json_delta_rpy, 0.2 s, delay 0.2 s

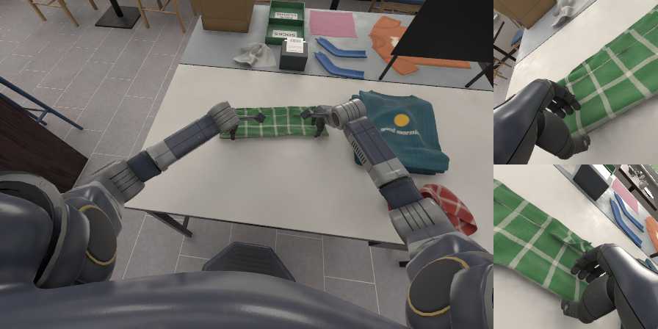R 618 -182 832, 0 0 -100, 100 8 0, 41, tips 15 19 124, 21 75 125, 4 75 125, -13 76 122, -28 78 109. L 562 129 832, 0 0 -100, -98 -20 0, 41, tips 15 -19 124, 21 -75 125, 4 -75 125, -12 -76 121, -28 -77 110. Base. Head 8 62. Camera 98 9 1461, 46 7 -88, 14 -99 0

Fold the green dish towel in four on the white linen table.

{"right": {"position": {"x": 0.2, "y": -0.3, "z": -5.2}}, "left": {"position": {"x": -0.7, "y": 0.4, "z": -5.0}}}
